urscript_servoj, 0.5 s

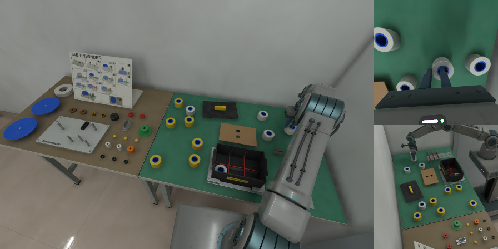R joints 24 67 -4 53 4 59 -24, 682 -294 859, 1 0 -100, -6 -100 0, 20. Torso joints 563. Base. Camera 0 163 1571, 64 11 -76, 17 -99 0
servoj([0.4146, 1.1712, -0.0656, 0.9284, 0.0757, 1.0374, -0.4164])
rq_move(210)
set_torso([0.563])
set_base([0.000, 0.000, 0.0000])

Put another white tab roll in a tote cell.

servoj([0.3794, 0.8576, -0.0680, 1.3620, 0.0699, 0.9198, -0.4043])
rq_move(212)
set_base([0.000, 0.000, 0.0001])
